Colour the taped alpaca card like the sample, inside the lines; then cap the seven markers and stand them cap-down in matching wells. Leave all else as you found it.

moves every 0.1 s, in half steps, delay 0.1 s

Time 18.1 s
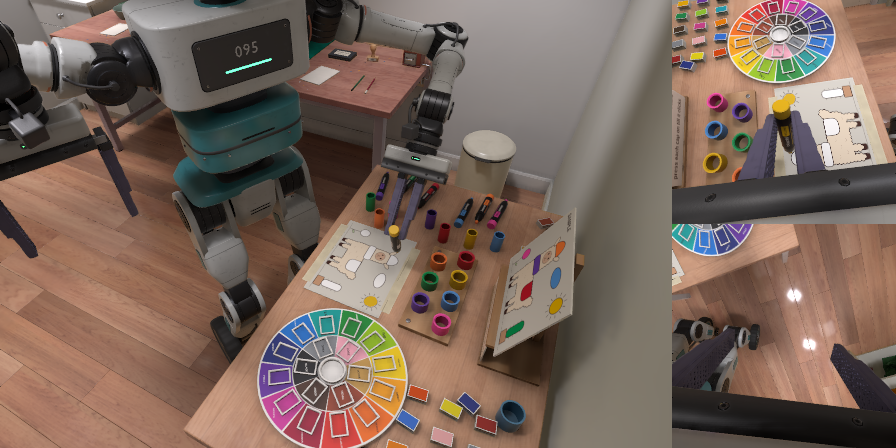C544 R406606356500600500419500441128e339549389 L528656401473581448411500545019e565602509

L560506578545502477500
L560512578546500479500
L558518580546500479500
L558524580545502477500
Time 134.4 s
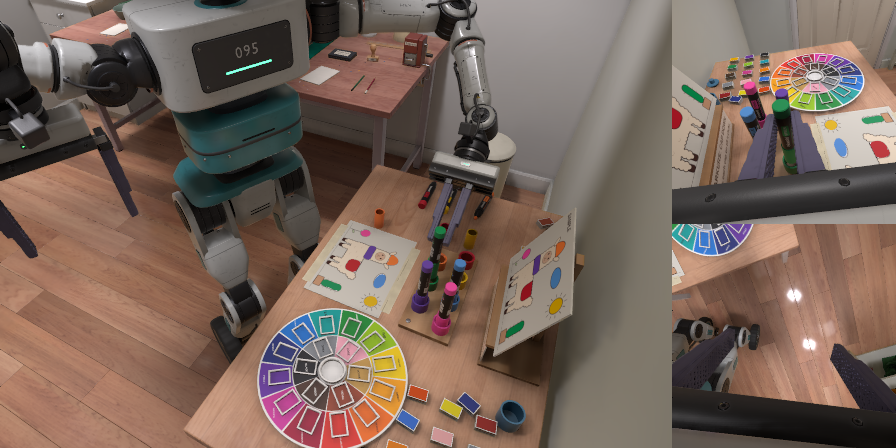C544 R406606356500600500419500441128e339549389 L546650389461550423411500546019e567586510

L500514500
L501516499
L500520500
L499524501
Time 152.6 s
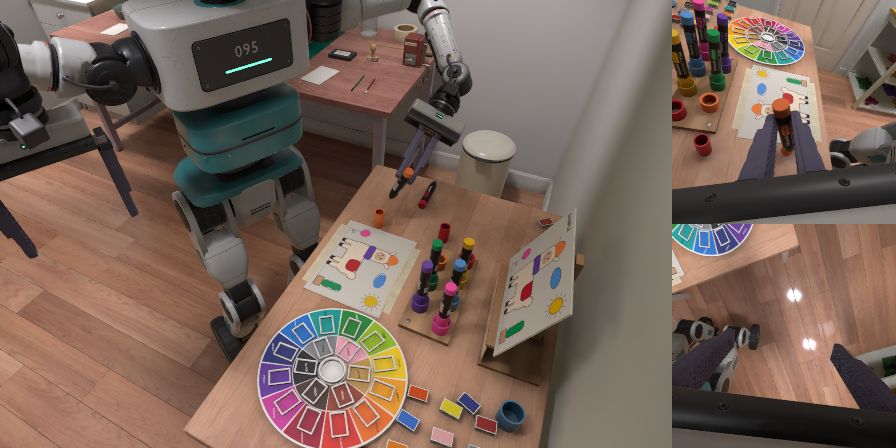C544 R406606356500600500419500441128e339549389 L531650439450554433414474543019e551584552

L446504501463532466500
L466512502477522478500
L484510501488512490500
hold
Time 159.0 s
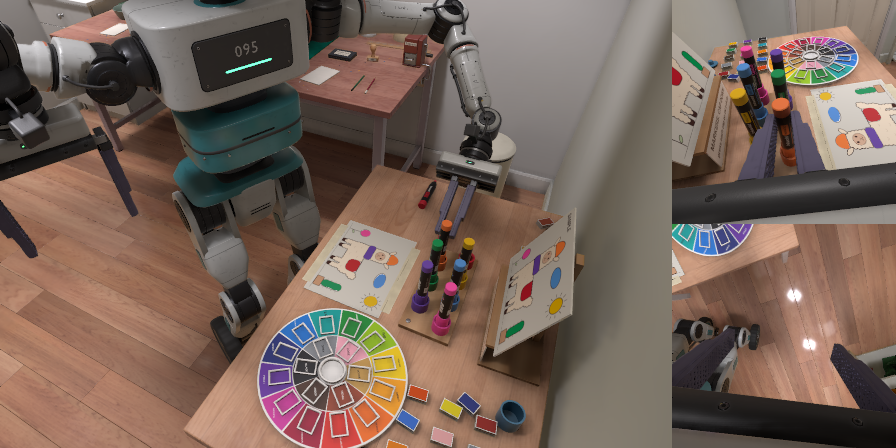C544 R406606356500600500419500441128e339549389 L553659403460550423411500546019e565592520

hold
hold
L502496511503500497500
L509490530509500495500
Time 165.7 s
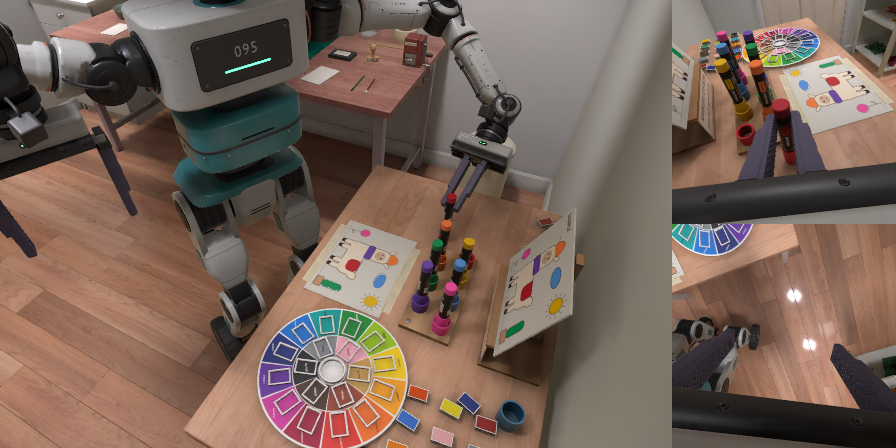C544 R405606357500600500419500441128e339549389 L560661425447550431421500561019e563591529

L503540506510500493500
L503548506510500493500
L503548509510500493500
hold
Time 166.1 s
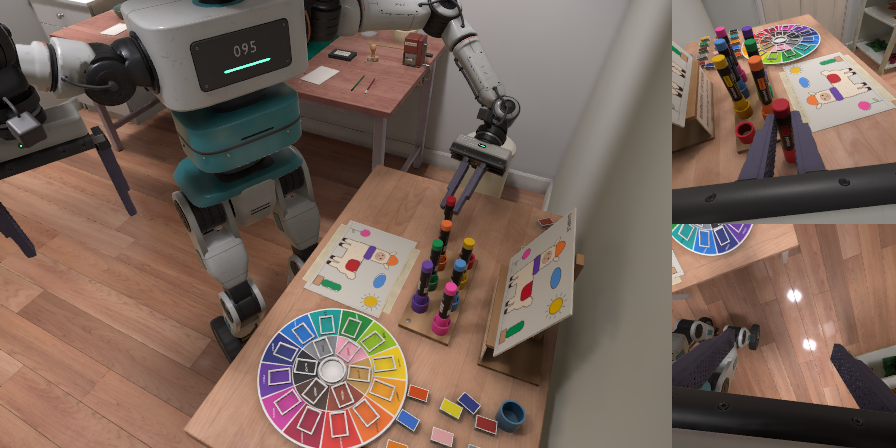C544 R405606357500600500419500441128e339549389 L560662425448551432421500561019e563591528

L503546509
hold
L503544509
L501530507507498496500
L500516506504498499500
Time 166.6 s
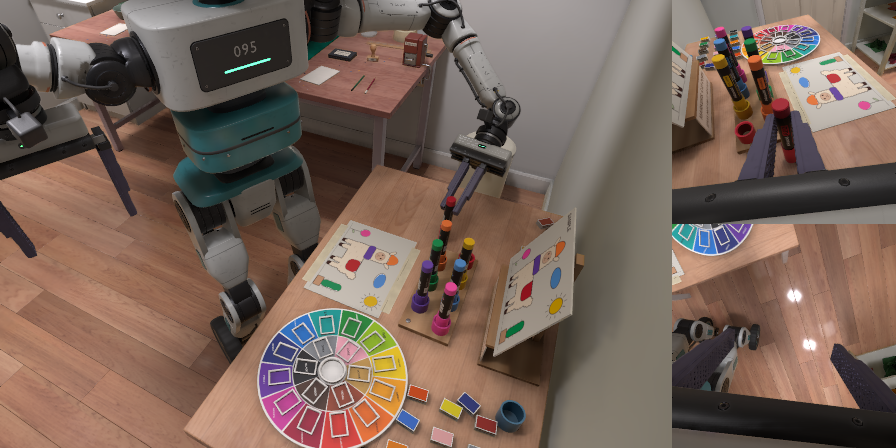C544 R405606357500600500419500441128e339549389 L560662425448551432421500561019e563591528

L500504503503500500500
L499490501501500501500
L502474493501496501500
L506456478500490500500
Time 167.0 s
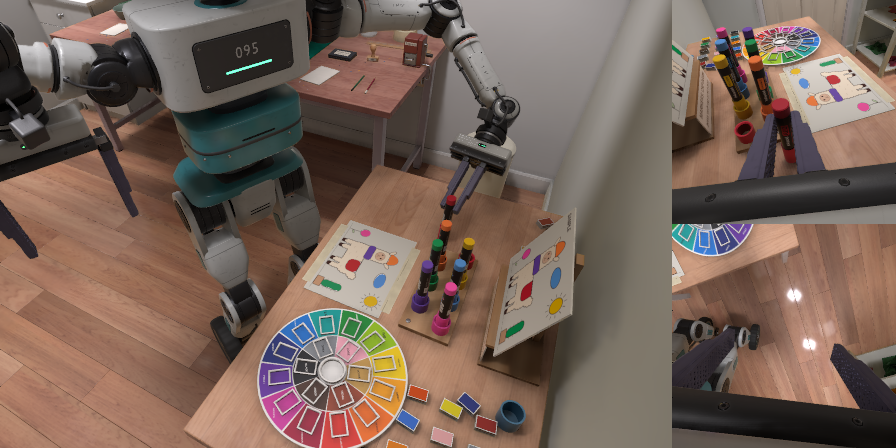C544 R406606356500600500419500441128e339549389 L560661425448550431420499560019e563591529

L517448457499482499500
L525444436499472499500e503480497
L531454422500464500500
L531470422497462500500
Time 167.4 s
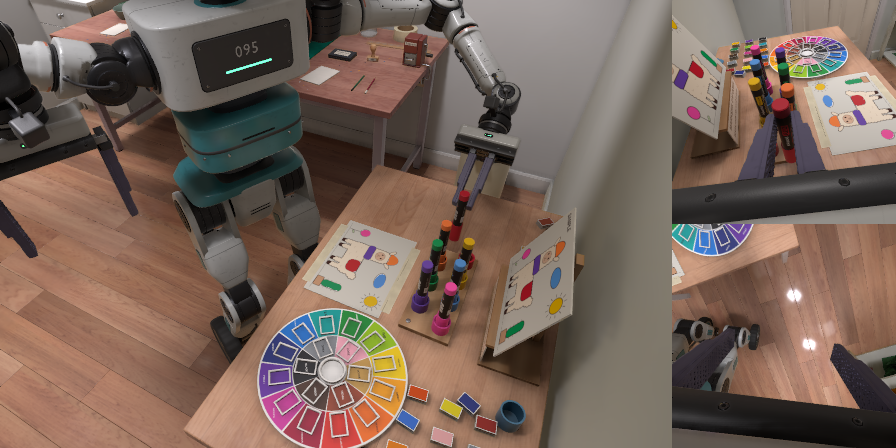C544 R406606356500600500419500441128e339549389 L565650414461551423411500546019e563588530

L523500446497474500500
L512520472500486500500
L506520489500494500500
hold
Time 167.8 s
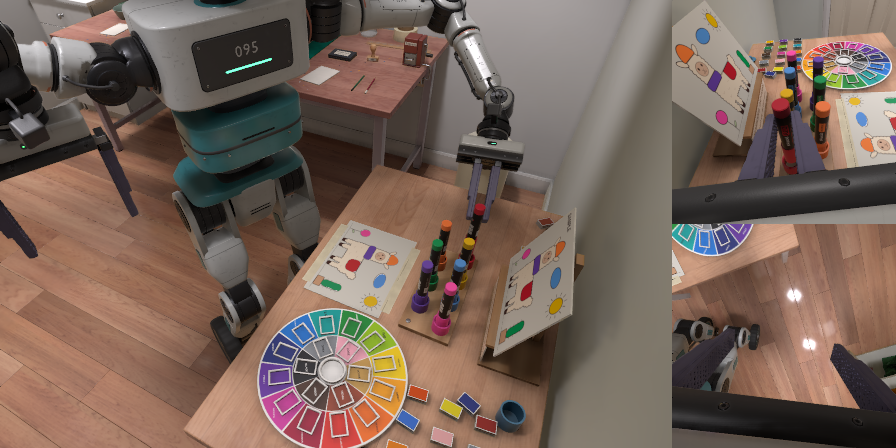C544 R406606356500600500419500441128e339549389 L569650404474550417405500530019e564588526

hold
hold
L500506500
L501514499
L501518499
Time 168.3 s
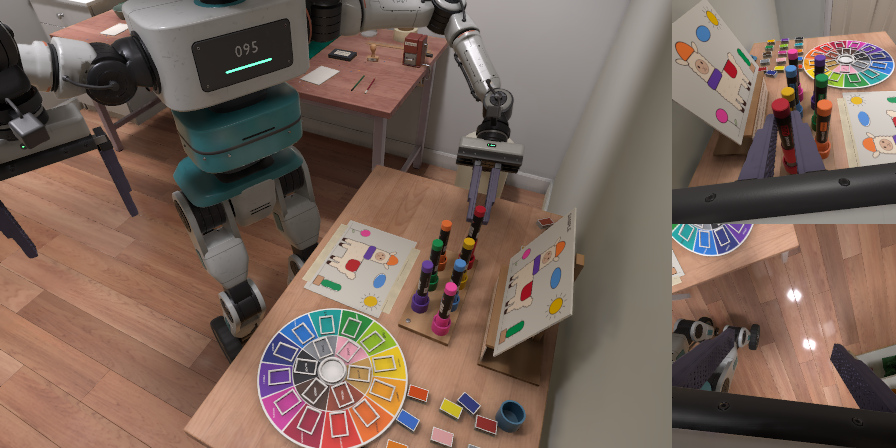C544 R406606356500600500419500441128e339549389 L569651404474550417405500530019e564588525

L500520500
L500524500
L500530500
L500526500
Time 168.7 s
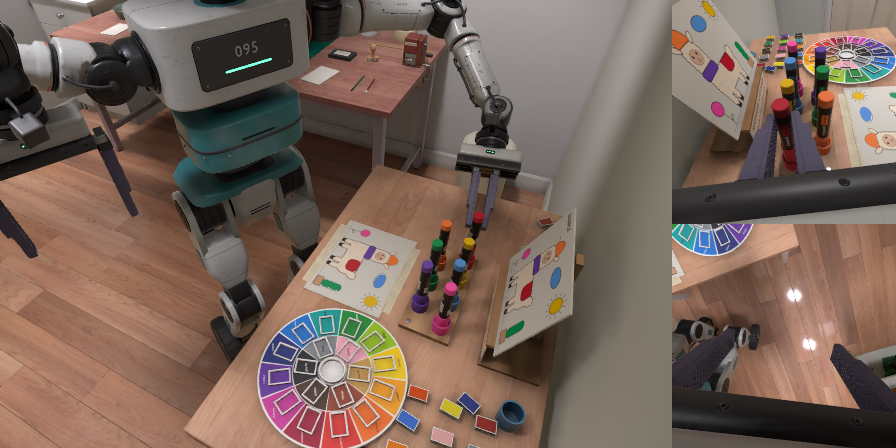C544 R406606356500600500419500441128e339549389 L569655404474550417405501530019e565590524

L500518500
L500510500
hold
hold
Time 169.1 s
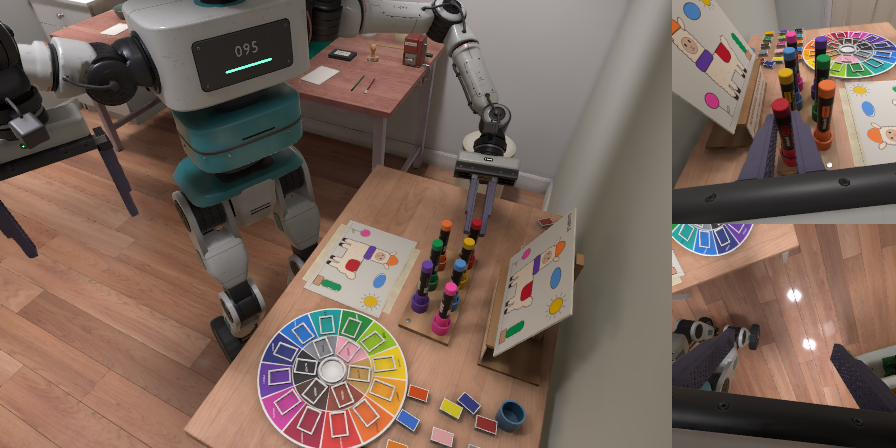C544 R406606356500600500419500441128e339549389 L569659403474550417405501530019e565592523

L500502500501500501519
hold
hold
hold
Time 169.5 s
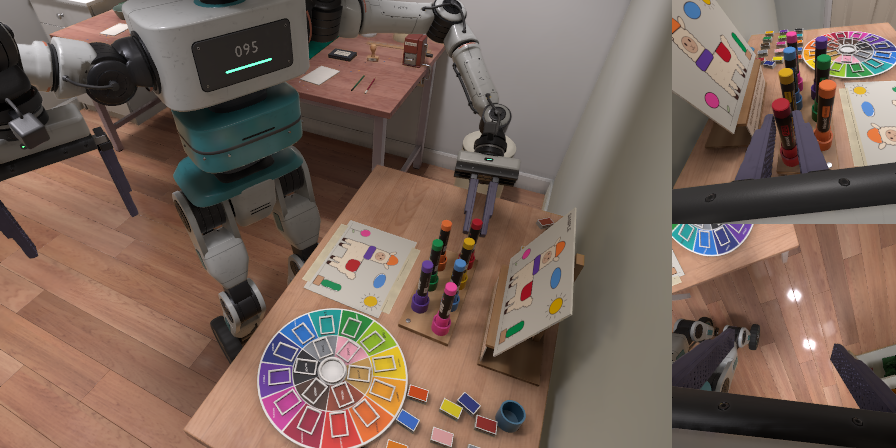C544 R406606356500600500419500441128e339549389 L569660403474550417405500530034e565592523

L500498503
L504490513
L509480524
L512466539
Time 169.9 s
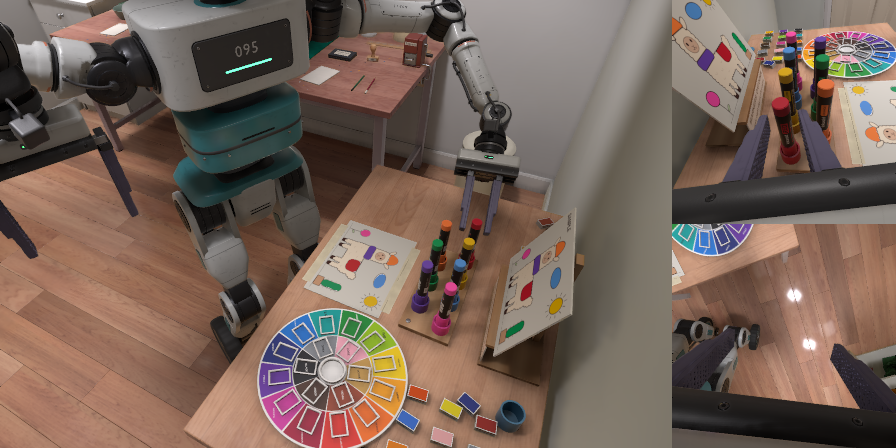C544 R406606356500600500419500441128e339549389 L570658405474550417405500530038e564592524

L515458551
L517454556
L515456551500500500500
L513466540
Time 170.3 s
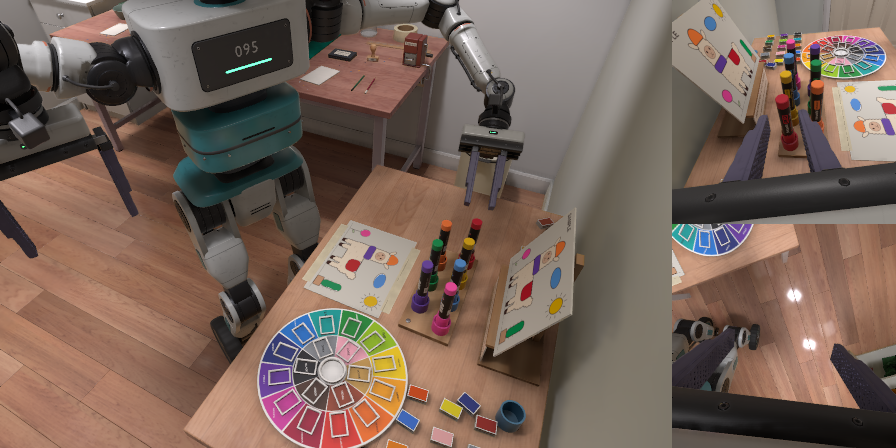C544 R406606356500600500419500441128e339549389 L573649416474550417404500530038e562587534

L509478527
L504488513
hold
hold
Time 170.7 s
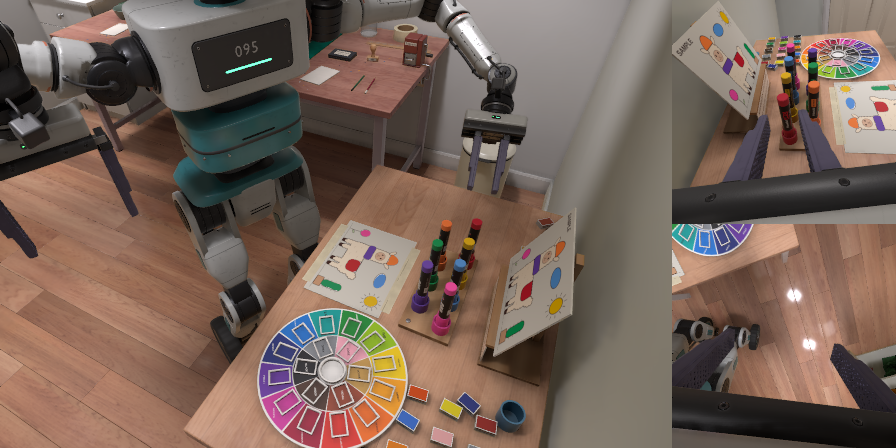C544 R406606356500600500419500441128e339549389 L574644421474550417404500530038e559586540

hold
hold
hold
L503502500
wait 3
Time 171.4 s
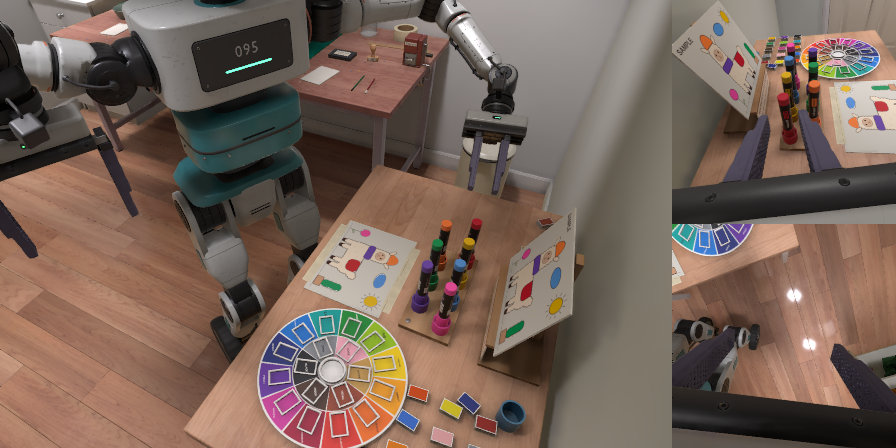C544 R406606356500600500419500441128e339549389 L575645421474550417405500530038e559586540

hold
hold
hold
hold
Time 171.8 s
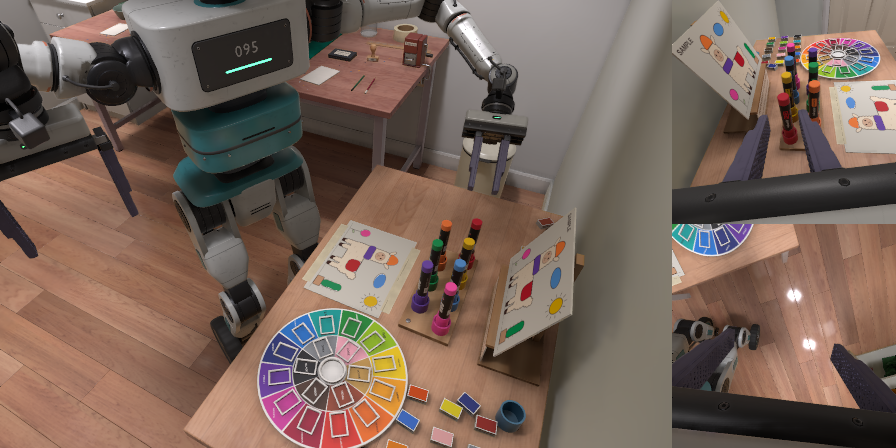C544 R406606356500600500419500441128e339549389 L575645421474550417404500530038e559586540

hold
hold
hold
hold
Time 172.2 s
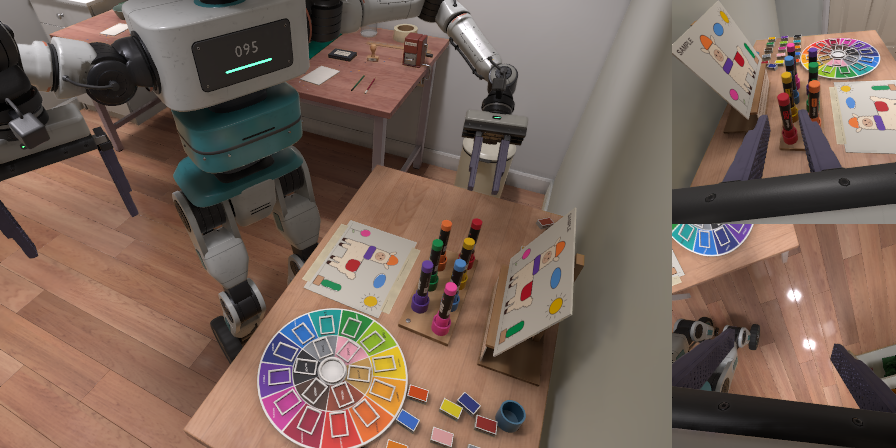C544 R406606356500600500419500441128e339549389 L575645421474550417404500530038e559586540

done
